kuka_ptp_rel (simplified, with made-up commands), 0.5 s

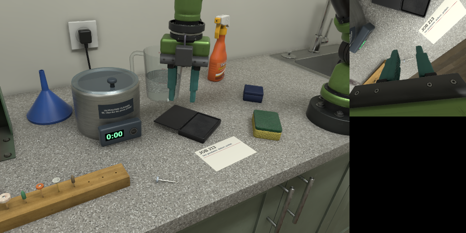R joints 1 39 14 70 -33 86 -84, 513 68 155, 0 2 -100, -95 32 0, 34. Camera 664 588 419, -22 -83 -51, -97 23 5

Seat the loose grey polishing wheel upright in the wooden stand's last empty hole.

PTP_REL {A1 -3.40, A2 12.17, A3 4.76, A4 -12.74, A5 -6.79, A6 2.68, A7 -28.06}
